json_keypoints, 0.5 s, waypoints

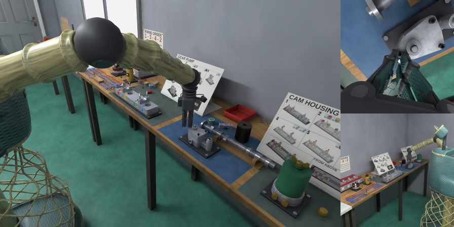R 847 -356 92, 1 1 -100, -60 -80 -1, 8. Base. Camera 336 -1075 641, 43 75 -49, 87 -49 2
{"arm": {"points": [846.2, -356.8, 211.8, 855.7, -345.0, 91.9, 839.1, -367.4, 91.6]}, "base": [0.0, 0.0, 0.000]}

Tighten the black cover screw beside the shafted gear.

{"arm": {"points": [860.4, -350.0, 211.4, 871.4, -348.7, 91.5, 851.3, -349.8, 91.3]}}
